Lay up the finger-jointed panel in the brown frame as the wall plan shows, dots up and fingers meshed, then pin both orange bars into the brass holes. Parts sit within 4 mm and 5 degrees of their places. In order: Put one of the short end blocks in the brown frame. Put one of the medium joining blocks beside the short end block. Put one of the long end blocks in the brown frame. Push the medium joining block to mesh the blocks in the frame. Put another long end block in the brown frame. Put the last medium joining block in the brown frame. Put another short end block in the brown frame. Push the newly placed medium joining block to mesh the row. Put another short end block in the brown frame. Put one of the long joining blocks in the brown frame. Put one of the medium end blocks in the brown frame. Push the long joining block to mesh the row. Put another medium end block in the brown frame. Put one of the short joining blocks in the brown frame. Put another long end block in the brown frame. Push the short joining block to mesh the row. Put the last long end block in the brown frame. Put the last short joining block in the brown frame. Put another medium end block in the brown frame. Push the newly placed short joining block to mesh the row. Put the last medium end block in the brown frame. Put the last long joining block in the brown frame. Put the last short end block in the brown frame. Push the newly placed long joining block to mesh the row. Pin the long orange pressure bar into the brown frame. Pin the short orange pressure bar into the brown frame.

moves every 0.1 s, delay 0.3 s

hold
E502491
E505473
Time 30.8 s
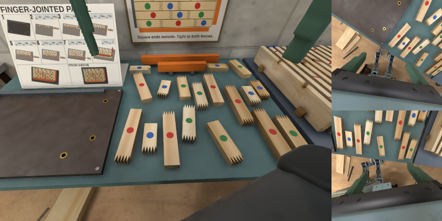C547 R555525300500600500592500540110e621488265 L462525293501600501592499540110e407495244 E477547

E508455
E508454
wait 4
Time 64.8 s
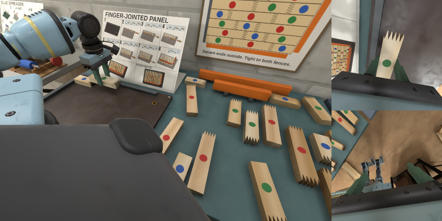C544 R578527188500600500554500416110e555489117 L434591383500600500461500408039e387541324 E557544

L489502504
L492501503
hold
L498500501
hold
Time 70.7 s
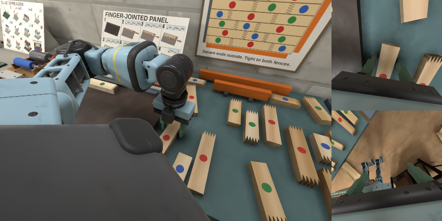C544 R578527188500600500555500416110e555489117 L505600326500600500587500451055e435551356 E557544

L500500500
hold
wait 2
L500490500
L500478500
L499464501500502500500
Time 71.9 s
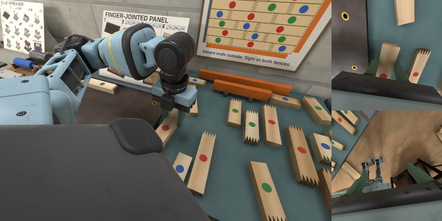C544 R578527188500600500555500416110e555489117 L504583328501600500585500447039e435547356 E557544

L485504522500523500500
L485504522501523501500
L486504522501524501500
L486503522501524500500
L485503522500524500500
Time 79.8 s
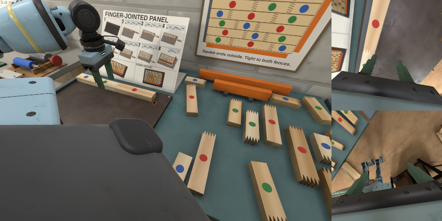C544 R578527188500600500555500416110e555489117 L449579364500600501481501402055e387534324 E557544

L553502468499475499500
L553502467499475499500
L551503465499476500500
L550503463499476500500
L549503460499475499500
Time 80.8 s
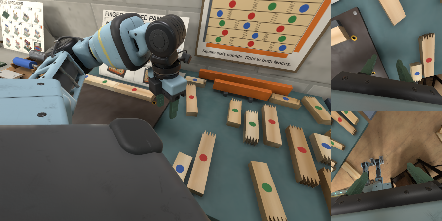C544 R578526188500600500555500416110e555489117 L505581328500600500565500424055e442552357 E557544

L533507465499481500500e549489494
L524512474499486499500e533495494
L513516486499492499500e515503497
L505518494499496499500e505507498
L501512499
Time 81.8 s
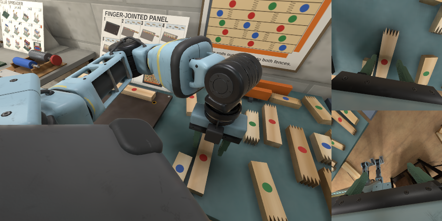C544 R578526188500600500555500416110e555489117 L528589304500600500592500460055e473549356 E557544

L498519504
L498522503500499500500
L499518501
L500511500
hold
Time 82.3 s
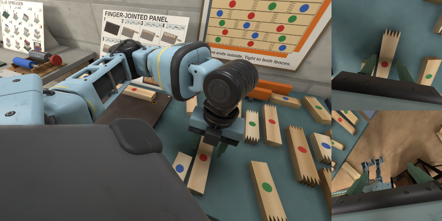C544 R578526188500600500555500416110e555489117 L527595305500600500592500460055e471553356 E557544

hold
L500500500500500500477
hold
hold
hold
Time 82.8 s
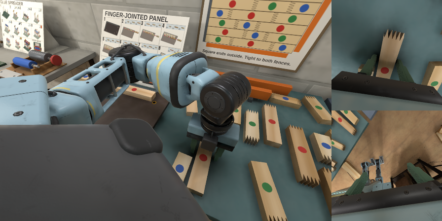C544 R578526188500600500555500416110e555489117 L527599305500600500592500461055e471554356 E557544

hold
hold
L500489500
L500476500
L499465501500501500500
L497460504500502500500
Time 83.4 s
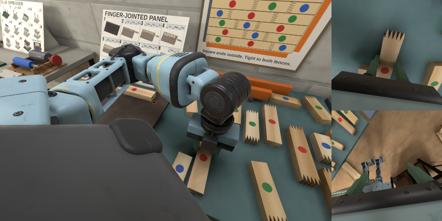C544 R578526188500600500555500416110e555489117 L527597305500600500592500461039e471554356 E557544

L492465510500504500500e491481502
L486475518500507500500e478485504
L475489530500512500500
L464498541500517500500
L455503546500520500500
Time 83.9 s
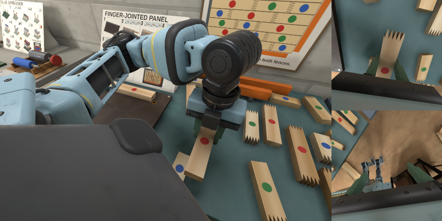C544 R578526188500600500555500416110e555489117 L524580310500600500589500455039e467545357 E557544

L452503546501522500500
L450503543501522501500
L448502539501522501500
L444502536501522500500
L442502534501522500500
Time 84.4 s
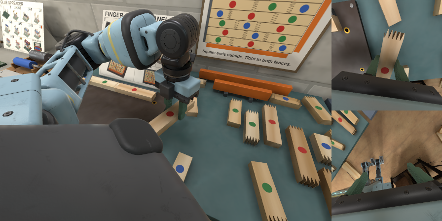C544 R578527188500600500555500416110e555489117 L501581332500600500567500426039e430546355 E557544

L441502531501522501500e441495461
L441503529501522501500
L440503528501522501500
L439502528500522501500
L440502529500522501500e470500462
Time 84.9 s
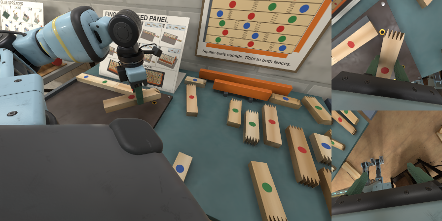C544 R578526188500600500555500416110e555489117 L470582349501600500532500405039e396542335 E557544

L442502531501522501500e479502469
L443503533501522501500e486503477
L444503534500522502500e491504485
L448502535500522501500
L455502533501519501500
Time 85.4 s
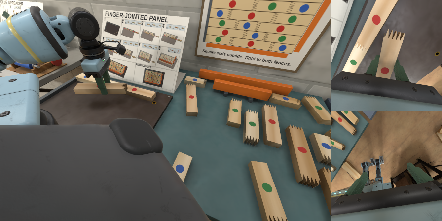C544 R578526188500600500555500416110e555489117 L438583365501600500491500400039e381541316 E557544

L466502525501514501500
L479501517501510501500
L490500509
L498500503500502501500
hold
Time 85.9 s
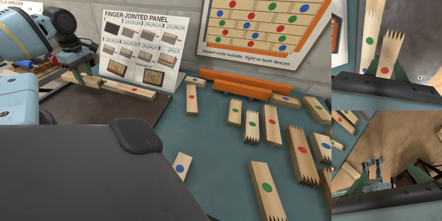C544 R578526188500600500555500416110e555489117 L417585379501600500462500408039e380541314 E557544

hold
hold
L502507499
L502515499e498506497
L500521499e498507497
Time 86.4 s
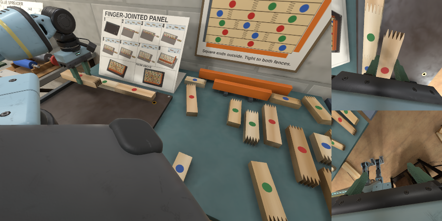C544 R578526188500600500555500416110e555489117 L416585380500600500460500408039e380541314 E557544

L499522499e498505497
L500517499
L500510500
hold
hold
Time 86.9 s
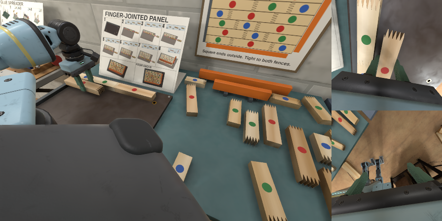C544 R578527188500600500555500416110e555489117 L416595380499600500461500408040e380544313 E557544

hold
L500500501500500500500
hold
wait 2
L500501500500500500519
hold
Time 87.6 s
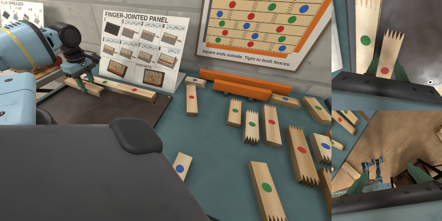C544 R578527188500600500555500416110e555489117 L416595380499600500461500408039e380543314 E557544

hold
hold
L500500502
L500495501500500499500
L500489499
L504476498
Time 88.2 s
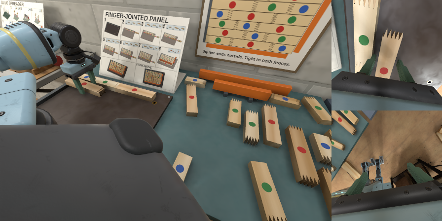C544 R578527188500600500555500416110e555489117 L416595380499600500461499408057e380543314 E557544

L510464496501502499493
L523467491500507500500
L538479486500511500500e506486509
L551491482500515500500e509485513
L559498478499517500500
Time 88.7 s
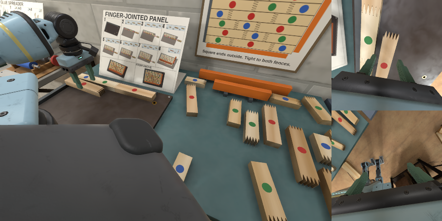C544 R578527188500600500555500416110e555489117 L419583378500600501458501409051e380541314 E557544

L562502476499518499500
L562502476499518499500
L562502476499518499500
L562502476500518499500
L563502475500519499500
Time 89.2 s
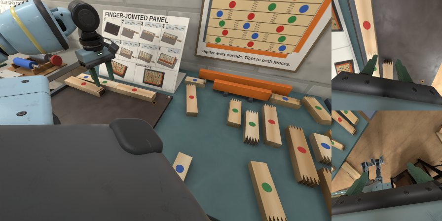C544 R578527188500600500555500416110e555489117 L448580367500600500433500426051e388537326 E557544

L562502475499518500500
L563503476499518500500
L563503476500518499500
L562502475500518499500e563512530
L562502475500518500500e565508524
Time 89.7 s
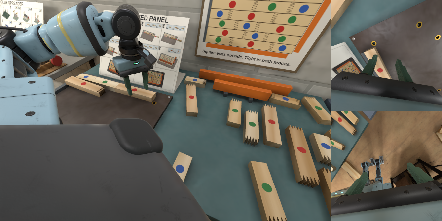C544 R578527188500600500555500416110e555489117 L481581354499600500412499452051e411543346 E557544

L562501475500519500500
L562502475499519499500
L562502476499518499500
L561503476500518500500
L561502476500518499500e564498493
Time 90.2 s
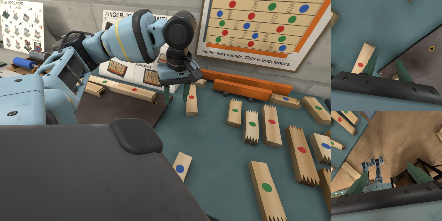C544 R578527188500600500555500416110e555489117 L514582341499600500401499485051e447548358 E557544

L562502475500518499500e561491488
L559502477501517499500e557487484
L557503478501517499500e552490481
L547506482500514499500e543497481
L537510486500511499500e533502483
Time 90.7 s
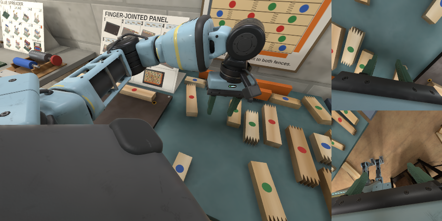C544 R578527188500600500555500416110e555489117 L548583329499600500402499519051e482547353 E557544

L524515491500507499500
L514518495500504499500
L506514499500502499500
hold
hold
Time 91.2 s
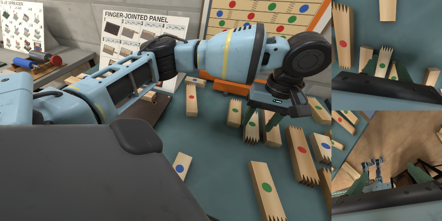C544 R578527188500600500555500416110e555489117 L568588321500600500408500539051e498547345 E557544

L500500500500500500500
hold
hold
L498504502
L496508503500499500500
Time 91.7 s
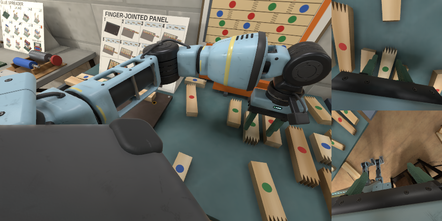C544 R578527188500600500555500416110e555489117 L569590320500600500409500541051e498548345 E557544

L497514502
L498517500
L499516500
L500511500
L500505500
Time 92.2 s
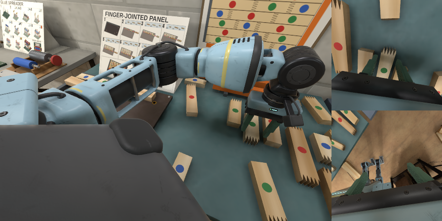C544 R578527188500600500555500416110e555489117 L568594321500600500408500540051e497551346 E557544

hold
hold
L500500500500500500481
hold
hold
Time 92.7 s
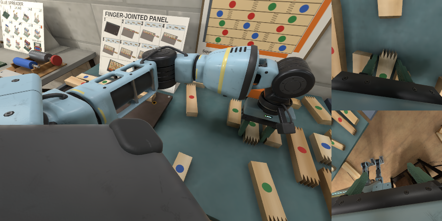C544 R578527188500600500555500416110e555489117 L568598321500600500408500540051e497553346 E557544

hold
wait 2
L500490500500500500504
L500479500
L498465501500499500500e499482501
L493459503500497500500e498477502
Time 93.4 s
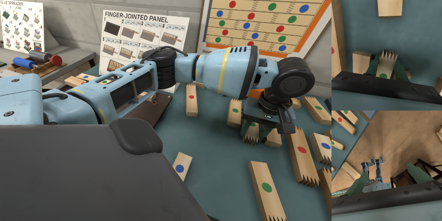C544 R578527188500600500555500416110e555489117 L568598321500600500408500540039e497552346 E557544

L482464508500492500500
L469477512500487500500
L456488518500481500500
L448498521500478501500
L444503522499477501500
